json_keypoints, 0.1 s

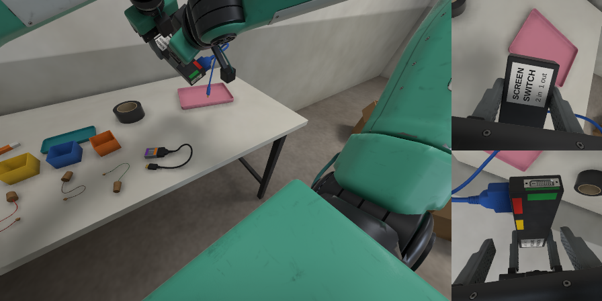R 547 -237 307, 89 -12 -45, -12 88 -47, 84. L 647 -226 295, 50 -31 -81, 3 -93 37, 55. Camera 118 -49 421, 55 -40 -73, -59 -81 0
{"right": {"points": [441.2, -222.4, 361.0, 553.5, -282.5, 331.2, 541.4, -191.3, 282.9]}, "left": {"points": [587.4, -189.1, 392.0, 648.2, -261.1, 308.7, 645.9, -191.1, 280.7]}}

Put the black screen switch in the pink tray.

{"right": {"points": [443.4, -217.9, 349.9, 554.8, -280.9, 322.8, 550.2, -185.7, 281.5]}, "left": {"points": [588.3, -190.2, 392.1, 648.7, -257.7, 306.9, 646.6, -196.9, 282.4]}}
